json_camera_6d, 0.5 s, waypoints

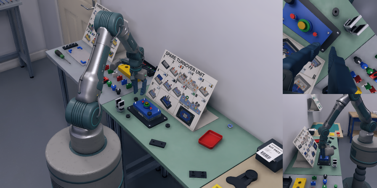R -26 -16 2186, 2 81 58, -86 -28 43, 29. Base. Camera 2218, -2 -81 -58
{"arm": {"position": [-0.026, -0.016, 2.186], "rotation": [-0.510, 0.509, -0.693, -0.860, -0.279, 0.428], "gripper": 0.029}, "base": [0.000, 0.000, 0.000]}

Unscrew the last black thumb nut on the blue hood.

{"arm": {"position": [0.002, 0.002, 2.126], "rotation": [-0.997, -0.023, 0.075, 0.074, -0.573, 0.816], "gripper": 0.029}, "base": [0.000, 0.000, 0.000]}
